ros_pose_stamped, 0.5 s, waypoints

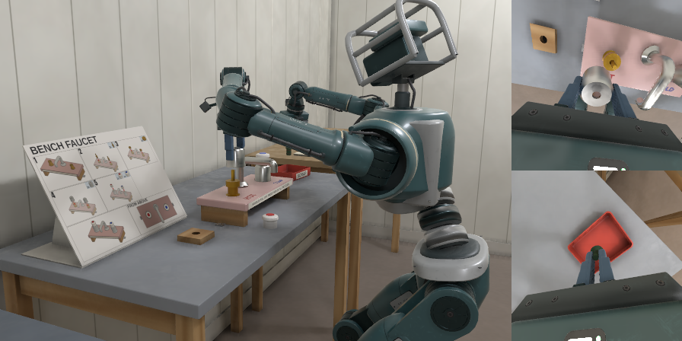R 534 -523 149, 22 -15 -97, -59 -81 -1, 9. L 460 92 197, -2 0 -100, -2 -100 0, 51. Base. Camera -166 1305 434, 41 -89 -20, -91 -42 0
right_pose: {position: {x: 0.5339, y: -0.5232, z: 0.1494}, orientation: {x: 0.942, y: -0.307, z: 0.127, w: 0.037}}
right_gripper: {position: 0.0094}
left_pose: {position: {x: 0.4603, y: 0.0923, z: 0.1972}, orientation: {x: -1.000, y: 0.012, z: 0.009, w: 0.000}}
left_gripper: {position: 0.0511}
base: {forward: 0.0000, left: 0.0000, turn_left: 0.000}

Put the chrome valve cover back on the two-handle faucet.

right_pose: {position: {x: 0.5337, y: -0.5231, z: 0.1493}, orientation: {x: 0.942, y: -0.307, z: 0.127, w: 0.036}}
right_gripper: {position: 0.0004}
left_pose: {position: {x: 0.4856, y: 0.0607, z: 0.1668}, orientation: {x: -1.000, y: 0.012, z: 0.003, w: -0.002}}
left_gripper: {position: 0.0413}
base: {forward: -0.0001, left: 0.0000, turn_left: 0.000}
